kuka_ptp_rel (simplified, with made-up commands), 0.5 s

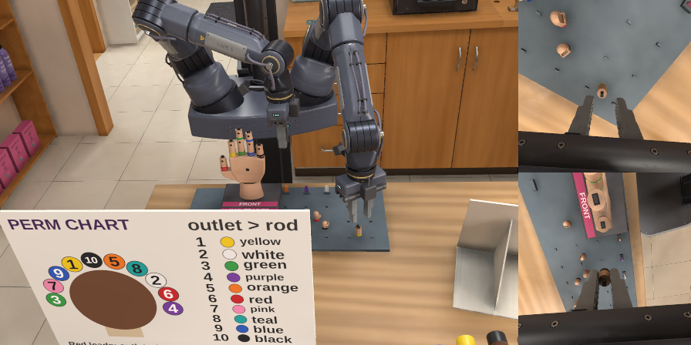R joints -13 51 40 89 -47 72 -10, 431 59 1012, 1 1 -100, -98 20 0, 15. L joints -11 57 -24 75 0 49 19, 576 232 875, 0 1 -100, -37 93 1, 29. Torso joints 560. Camera 1580 63 1737, -81 -5 -58, 0 100 -9

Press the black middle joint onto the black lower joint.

R: PTP_REL {A1 7.85, A2 -9.51, A3 3.02, A4 8.19, A5 2.98, A6 -0.30, A7 -8.12}
R: GRIP(0.0)
L: PTP_REL {A1 -0.20, A2 0.94, A3 -0.07, A4 -0.41, A5 0.19, A6 -0.18, A7 0.94}
